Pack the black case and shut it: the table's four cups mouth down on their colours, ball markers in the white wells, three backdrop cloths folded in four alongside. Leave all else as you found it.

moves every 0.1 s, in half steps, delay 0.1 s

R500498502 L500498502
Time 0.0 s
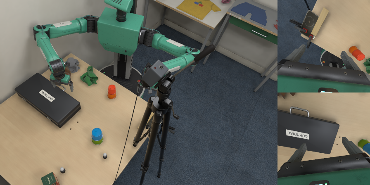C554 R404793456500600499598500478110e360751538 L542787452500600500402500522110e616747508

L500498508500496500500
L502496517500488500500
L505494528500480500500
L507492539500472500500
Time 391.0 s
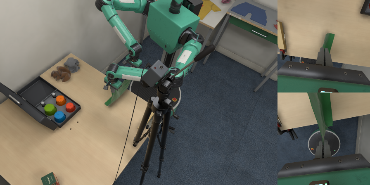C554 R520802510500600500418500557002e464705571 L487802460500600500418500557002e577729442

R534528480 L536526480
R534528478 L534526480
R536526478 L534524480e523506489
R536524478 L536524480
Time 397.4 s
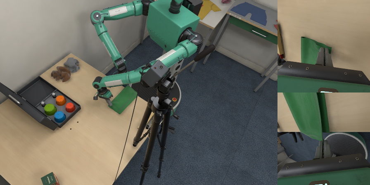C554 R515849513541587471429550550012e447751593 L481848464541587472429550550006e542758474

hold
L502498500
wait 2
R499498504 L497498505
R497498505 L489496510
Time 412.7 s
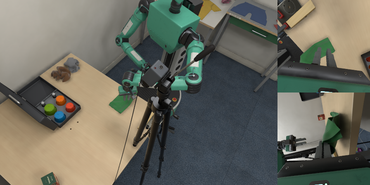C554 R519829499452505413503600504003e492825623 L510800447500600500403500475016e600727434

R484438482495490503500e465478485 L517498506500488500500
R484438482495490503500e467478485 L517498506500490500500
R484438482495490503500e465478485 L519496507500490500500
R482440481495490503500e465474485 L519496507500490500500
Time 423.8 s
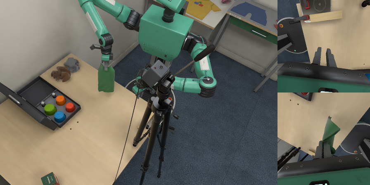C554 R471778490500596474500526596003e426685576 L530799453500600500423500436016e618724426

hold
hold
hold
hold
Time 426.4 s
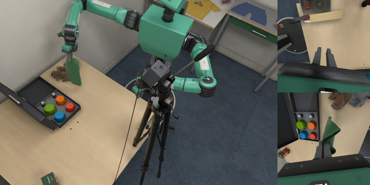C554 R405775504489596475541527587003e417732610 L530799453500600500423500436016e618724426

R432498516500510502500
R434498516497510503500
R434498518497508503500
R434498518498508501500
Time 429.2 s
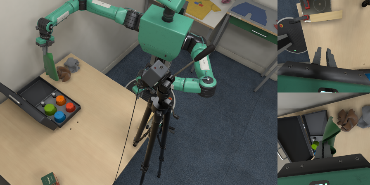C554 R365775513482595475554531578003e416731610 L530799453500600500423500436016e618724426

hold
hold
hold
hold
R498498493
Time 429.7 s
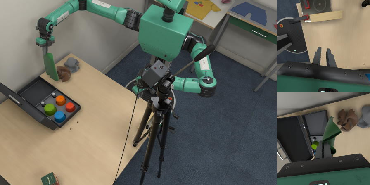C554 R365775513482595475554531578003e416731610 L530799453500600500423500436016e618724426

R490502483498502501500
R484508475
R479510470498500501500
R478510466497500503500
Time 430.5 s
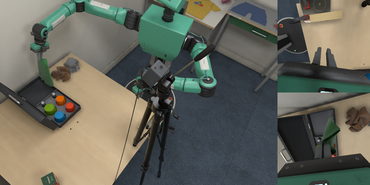C554 R356780501480594472554534577003e414727598 L530799453500600500423500436016e618723426

R492522484
R493524488
R494524490497502503500
R493524488
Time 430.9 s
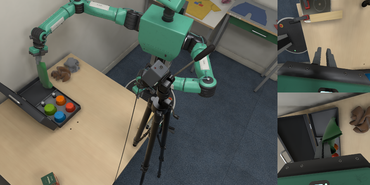C554 R354786498479593470554536576003e413728595 L530799453500600500423500436016e618723426

R491522485495500503500
R489520479495498503500
R487522478495500503500
R484522473495500503500
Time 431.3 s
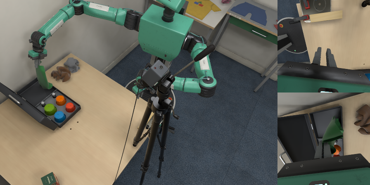C554 R351791494478592468553539575003e412728591 L530799453500600500423500436016e618723426

R484520473495500505500
R482520473495500505500
R483524471495500505500
R481526470495500505500e496504450
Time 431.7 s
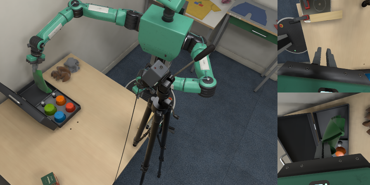C554 R347797488475590465552543574003e412730584 L530799453500600500423500436016e618723426

R481526468495500505500
R481526468493502504500
R481528470495502505500
R481528470495500505500
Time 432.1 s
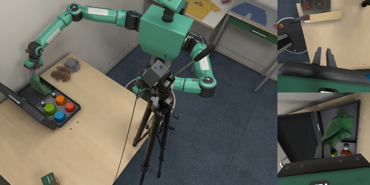C554 R342803481473588461551547572003e412731575 L530799453500600500423500436016e618724426

R481528470495500505500
R482530473493500504500
R485530476493500504500
R485530476493500504500
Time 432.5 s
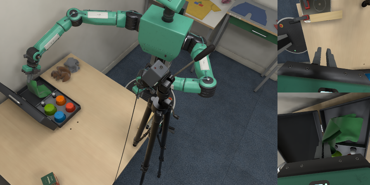C554 R338810475471586458549551570003e412736567 L530799453500600500423500436016e618724426

R487530476495500505500
R487532478495500505500
R487528478495500505500
R488524481495500505500
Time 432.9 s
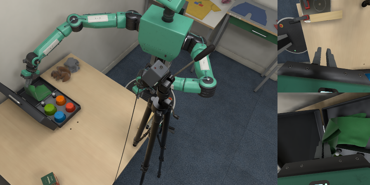C554 R334817470468583455548555568003e413743560 L530799453500600500423500436016e618724426

R493516486495500505500
R498508493
hold
hold
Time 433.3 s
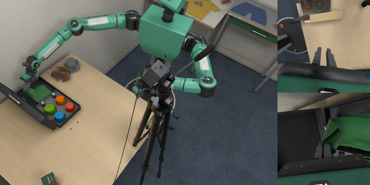C554 R333820468467582453547558567003e414746557 L530799453500600500423500436016e618724426

hold
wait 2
R510486509502500499500
R514474518505500497500
R518460527505500497500
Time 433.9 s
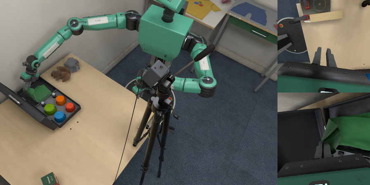C554 R334818469468583454547556568003e413743559 L530799453500600500423500436016e618724426

R523452533505500495500
R526448535508500494500
R527448533508500494500
R527452533507500496500
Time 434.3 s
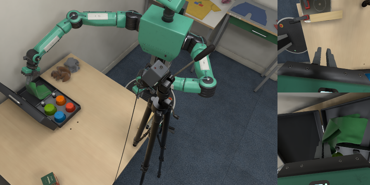C554 R338809476471586458549551570003e412736568 L530799453500600500423500436016e618724426

R526456535507500496500
R524458535505500495500e501474535
R525456533505500497500
R527456533505500497500
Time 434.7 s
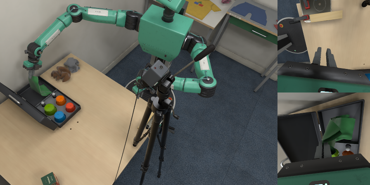C554 R343800483473588462551547572003e412730578 L530799453500600500423500436016e618724426

R526458535505500495500
R525462533505500495500
R521468530505500497500
R522472528505500497500
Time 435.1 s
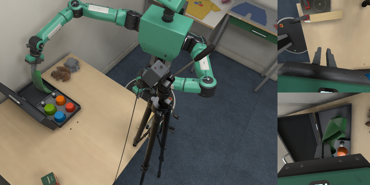C554 R347793490475590465552543574003e412728586 L530799453500600500423500436016e618724426

R520474526505498497500
R520476528505500495500
R520476526505500495500
R517480523505500497500
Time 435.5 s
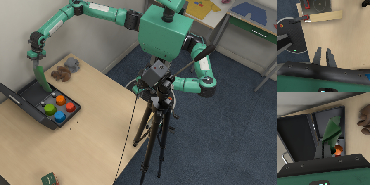C554 R351788495478592468553539575003e413728592 L530799453500600500423500436016e618724426

R515484516
R510490511502500499500
R505494505
hold
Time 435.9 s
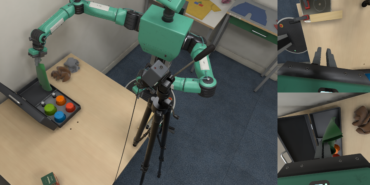C554 R353786497479593469553537576003e413728594 L530799453500600500423500436016e618724426

hold
hold
hold
hold
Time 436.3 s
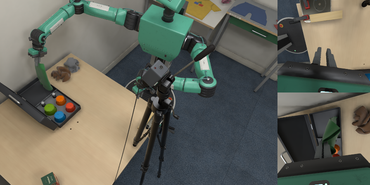C554 R352787497479593470553537576003e413728594 L530799453500600500423500436016e618724426

hold
hold
hold
hold
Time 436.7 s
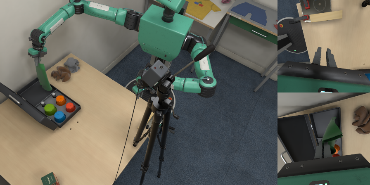C554 R352787497479593469553537576003e413728594 L530799453500600500423500436016e618724426

hold
hold
hold
hold
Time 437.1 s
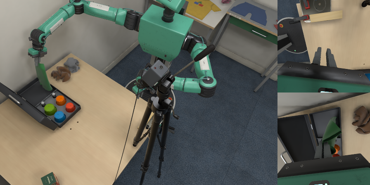C554 R352787497479593469553537576003e413728594 L530799453500600500423500436016e618724426

hold
hold
hold
hold
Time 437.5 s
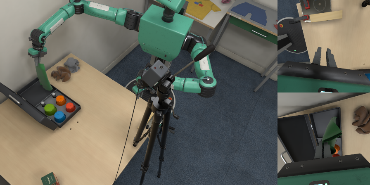C554 R352787497479593469553537576003e413728594 L530799453500600500423500436016e618724426

hold
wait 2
R502502499
R499508496
R498514493
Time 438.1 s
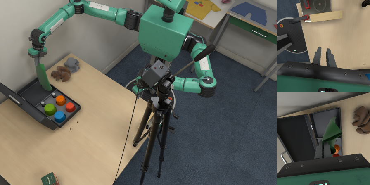C554 R352787497479593469553537576003e413728593 L530799453500600500423500436016e618724426

R494518492
R491516485498500501500
R488512481
R487508478497500503500
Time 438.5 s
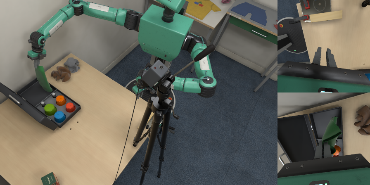C554 R350791494479593469553538576003e412728589 L530799453500600500423500436016e618724426

R485506476
R485506476497500503500e498496460
R485506476495500503500e499494463
R485508476495500503500e499500463
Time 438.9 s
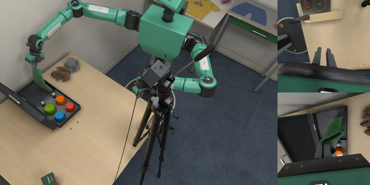C554 R347793489477592467552540575003e412727582 L530799453500600500423500436016e618724426

R484512475495500503500
R484520473495500505500
R485524471495500505500
R484526473495500505500
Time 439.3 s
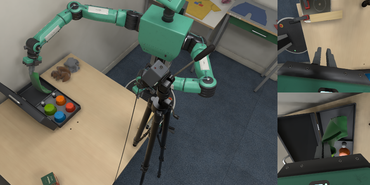C554 R343797483475590464551544574003e412729576 L530799453500600500423500436016e618724426

R484528473493500504500
R484528475492500506500
R484528475492500506500
R485530478495500505500
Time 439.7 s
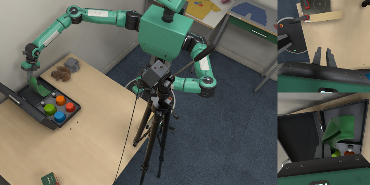C554 R338804477472587460550549572003e412733569 L530799453500600500423500436016e618724426

R487534478495502505500
R489534479495502505500
R488534481495500505500
R488534481495500505500
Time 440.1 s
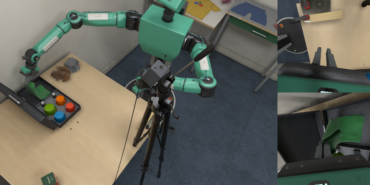C554 R335812472470585457549553570003e413739562 L530799453500600500423500436016e618724426

R490532481493500504500
R492526484
R495518488495500503500
R499508496
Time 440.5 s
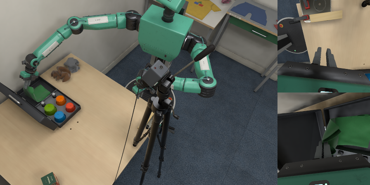C554 R332819468468583454548556568003e414745556 L530799453500600500423500436016e618724426

R502500500
hold
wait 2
R504496501
R505500503500500502500
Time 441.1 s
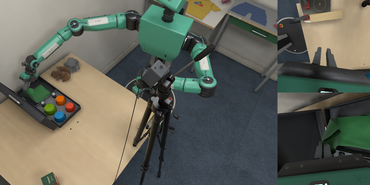C554 R332820468467582453547557567003e414746556 L530799453500600500423500436016e618724426

R510504509
R513510514498500501500
R516516517497500503500
R518520519497500503500
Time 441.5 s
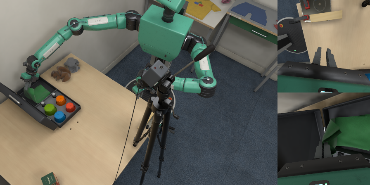C554 R333822470466581452547558566003e413746560 L530799453500600500423500436016e618724426

R522520520495498503500
R521518522
R523516524498500501500
R523514524498500501500
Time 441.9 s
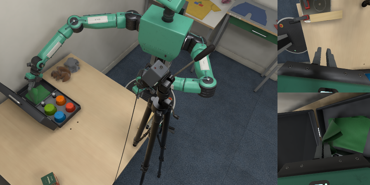C554 R337827473465579450545561565003e412745567 L530799453500600500423500436016e618724426

R523514524498500501500
R523514524498500501500
R523516522498500501500
R521514522498500501500
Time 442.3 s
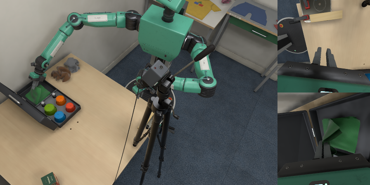C554 R341831478464578449545562564003e412744573 L530799453500600500423500436016e618724426

R520514519498500501500
R519514521498500501500
R520516519
R520516517
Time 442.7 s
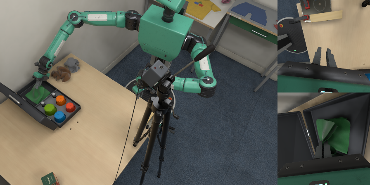C554 R344835483464577448544564563003e411744577 L530799453500600500423500436016e618724426

R518514517500500502500
R515514516e501510511
R513514514e501518511
R511512513
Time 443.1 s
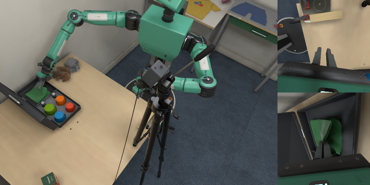C554 R347838486463577448544564563003e412745579 L530799453500600500423500436016e618724426

R510508509
R509504506
hold
hold
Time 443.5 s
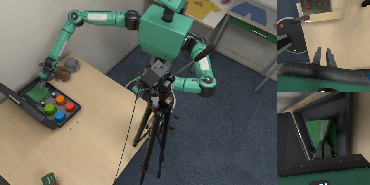C554 R348841487463577448544564563003e412745580 L530799453500600500423500436016e618724426

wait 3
R503500503
R503504503
R505508505
R505510505498500500500
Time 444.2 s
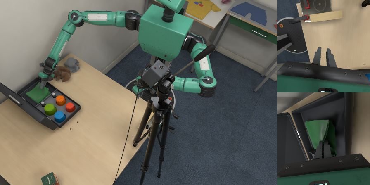C554 R348842488463577448544564563003e412746580 L530799453500600500423500436016e618724426

R504510507
R505510505
R505508505
R505506503
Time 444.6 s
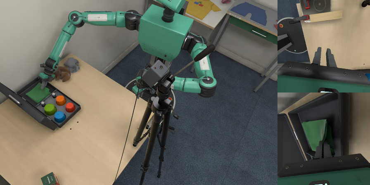C554 R349845489464577447544564563003e412747580 L530799453500600500423500436016e618724426

hold
hold
hold
R504496501500500502511
hold
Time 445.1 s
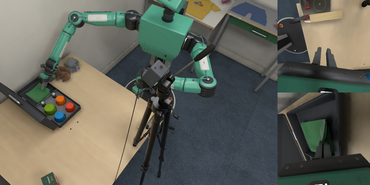C554 R349846489463577447544564563003e412747580 L530799453500600500423500436016e618724426

R504496501500500500500
hold
hold
hold
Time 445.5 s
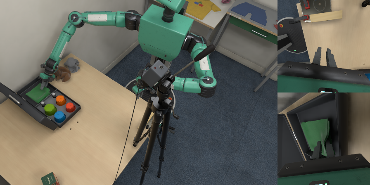C554 R349846489463576447544564563014e412748580 L530799453500600500423500436016e618724426

R507494504
R508492508
R509490513
R513488514
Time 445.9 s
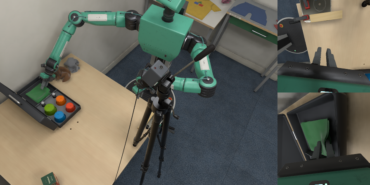C554 R349845490463576447544564563014e412747581 L530799453500600500423500436016e618724426

R515488514
R515486514e499502518
R513480516e500500523
R515474516e501494527
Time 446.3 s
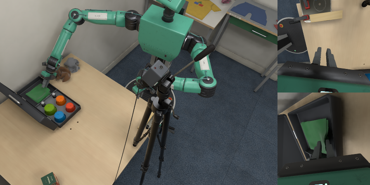C554 R352843493463577447544564563014e412745587 L530799453500600500423500436016e618724426

R516468518
R516466517500500500503
R516464518
R516462518502500499504
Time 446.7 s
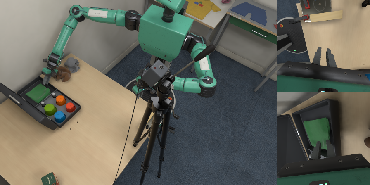C554 R354836496463577447544564563017e413743594 L530799453500600500423500436016e618724426

R517456521508500494500
R519450521513500491503
R522448520515500489500
R523450522517500490504
